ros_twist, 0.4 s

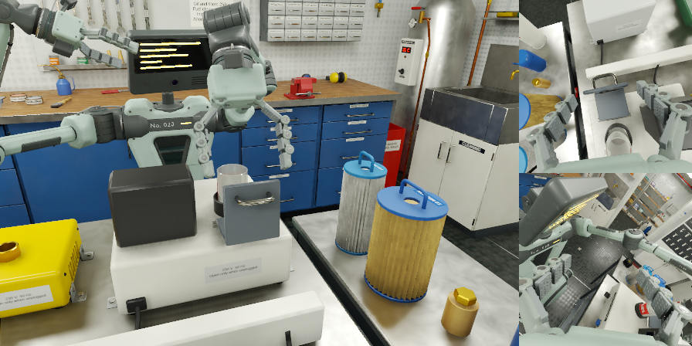R 335 -96 357, -18 89 -41, 87 34 35, 116. L 789 69 235, 53 0 -85, -1 -100 -1, 108. Camera 1268 -69 450, -87 28 -40, 30 95 1

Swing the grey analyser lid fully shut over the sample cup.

right_twist: {linear: {x: 0.000, y: 0.000, z: 0.000}, angular: {x: 0.00, y: 0.00, z: 0.00}}
right_gripper: {position: 0.116}
left_twist: {linear: {x: 0.034, y: 0.000, z: -0.053}, angular: {x: 0.00, y: 0.00, z: 0.00}}
left_gripper: {position: 0.108}
